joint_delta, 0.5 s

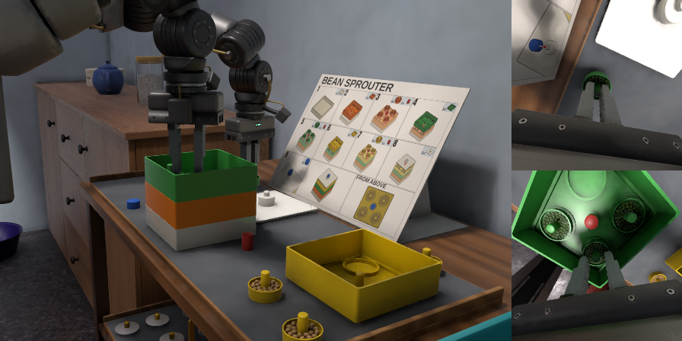R joints 119 11 -105 124 -66 18 -29, 396 -73 142, 0 0 -100, 79 -61 0, 25. L joints 107 7 -129 69 -61 28 -102, 634 155 58, 0 0 -100, -97 -26 0, 10. Torso joints 645. Camera 99 -833 341, 47 85 -24, 88 -48 1

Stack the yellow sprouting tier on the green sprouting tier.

R541609472475469550518500 L592500585633439509607490 T498
